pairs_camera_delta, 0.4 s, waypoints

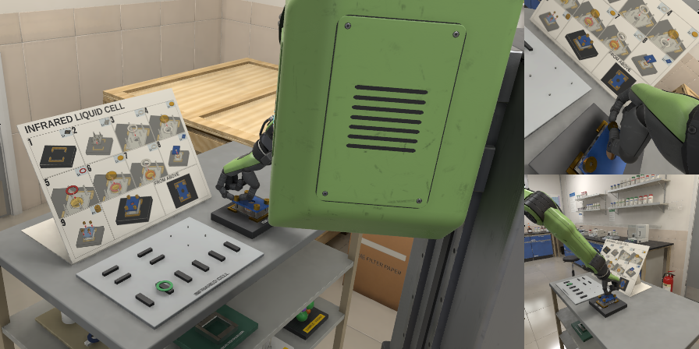R -62 64 1298, -6 91 41, -90 -23 36, 1, tips 12 35 106, 22 58 109, 6 44 69, -10 42 62. Base. Camera 658, 7 -90 -42

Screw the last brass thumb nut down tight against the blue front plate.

position x=+1 y=+0 z=+1 rotation rx=+0.0 ry=+0.2 rz=+0.0 grip=-1 thumb thumb_x=+7 thumb_y=+3 thumb_z=-2 index index_x=-3 index_y=-4 index_z=-3 middle middle_x=+0 middle_y=+0 middle_z=+0 ring ring_x=+0 ring_y=+0 ring_z=+0 | base forward=+0 left=+0 turn_left=+0.0
